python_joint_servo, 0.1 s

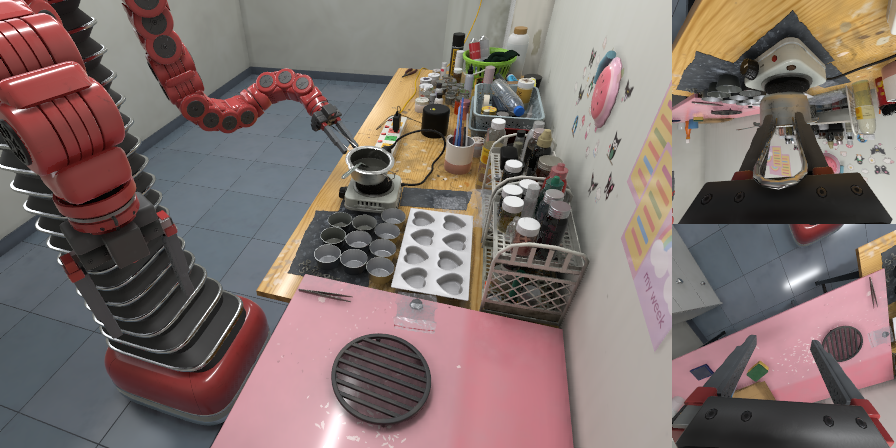R joints 73 34 -25 5 11 -40 10, 577 -491 327, 0 0 -100, 48 88 0, 80. L joints 49 4 3 26 67 -32 -62, 571 304 122, 73 -47 -49, 54 84 0, 31. Torso joints 726. Camera 912 -729 706, -28 73 -62, 95 32 -5
right.servo_j([1.277, 0.597, -0.431, 0.095, 0.190, -0.696, 0.168])
right.gripper.move(0.080)
left.servo_j([0.856, 0.067, 0.054, 0.460, 1.161, -0.551, -1.079])
left.gripper.move(0.031)
torso.move(0.726)

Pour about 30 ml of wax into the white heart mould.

right.servo_j([1.278, 0.596, -0.432, 0.095, 0.190, -0.696, 0.168])
left.servo_j([0.861, 0.066, 0.052, 0.459, 1.168, -0.551, -1.087])
left.gripper.move(0.000)
